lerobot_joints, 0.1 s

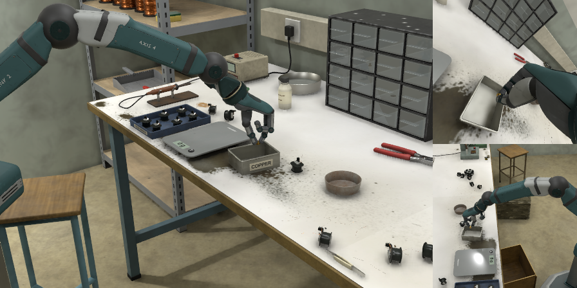R joints 66 45 73 25 0, 367 -643 77, 0 -1 -100, 41 -91 1, 0, tips 15 38 124, 16 56 125, 6 44 71. Torso joints 477. Camera -961 -830 656, 89 20 -40, 20 -98 -5
{"j1.pos": 65.7, "j2.pos": 44.8, "j3.pos": 72.7, "j4.pos": 25.2, "j5.pos": -0.1, "grip.pos": 0, "thumb_x.pos": 15.3, "thumb_y.pos": 38.0, "thumb_z.pos": 124.3, "index_x.pos": 16.1, "index_y.pos": 56.0, "index_z.pos": 125.0, "middle_x.pos": 6.4, "middle_y.pos": 43.9, "middle_z.pos": 70.6, "t1.pos": 477.0}

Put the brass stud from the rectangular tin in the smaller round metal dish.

{"j1.pos": 68.2, "j2.pos": 47.0, "j3.pos": 68.9, "j4.pos": 21.8, "j5.pos": 0.0, "grip.pos": 0, "thumb_x.pos": 15.5, "thumb_y.pos": 39.7, "thumb_z.pos": 123.6, "index_x.pos": 16.6, "index_y.pos": 54.9, "index_z.pos": 124.8, "middle_x.pos": 6.3, "middle_y.pos": 43.9, "middle_z.pos": 70.4, "t1.pos": 477.0}
